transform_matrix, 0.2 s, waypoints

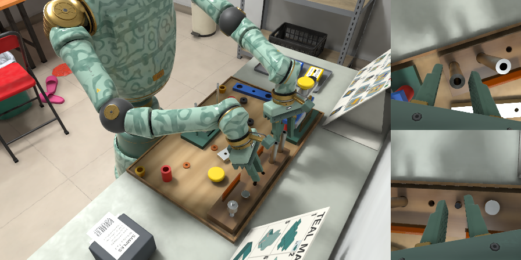R 654 -150 92, 41 11 -91, 26 -97 0, 24. L 653 11 107, 22 -13 -97, -50 -86 0, 38. Base. Camera 870 -676 822, -45 54 -71, 79 61 -4
right matrix: 0.874 0.257 0.412 0.654 0.234 -0.966 0.106 -0.150 0.425 0.004 -0.905 0.092; gripper: 0.024
left matrix: 0.836 -0.502 0.221 0.653 -0.486 -0.865 -0.128 0.011 0.255 0.000 -0.967 0.107; gripper: 0.038
base: 0.000 0.000 0.000

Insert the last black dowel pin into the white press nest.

right matrix: 0.873 0.264 0.411 0.655 0.240 -0.965 0.109 -0.149 0.425 0.003 -0.905 0.073; gripper: 0.031
left matrix: 0.841 -0.495 0.218 0.653 -0.479 -0.869 -0.125 0.011 0.251 0.001 -0.968 0.107
